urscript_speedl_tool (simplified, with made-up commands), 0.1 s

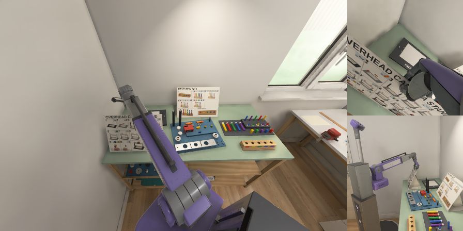R -294 597 607, 1 91 -42, -3 42 91, 0, tips 15 40 121, 22 53 120, 6 53 121, -8 28 69, -16 29 61. Base. Head -49 44. Camera 1667, 0 69 72, 100 0 0

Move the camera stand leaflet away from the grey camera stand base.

speedl(in_tool([0.002, -0.095, 0.004, -0.16, 0.00, 0.00]), a=5)
rq_move(255)
set_thumb([0.000, 0.000, 0.000])
set_index([0.000, 0.000, 0.000])
set_middle([0.000, 0.000, 0.000])
set_ring([0.000, 0.000, 0.000])
set_little([0.000, 0.000, 0.000])
set_base([0.000, 0.000, 0.00])
set_head([0.00, 0.00])
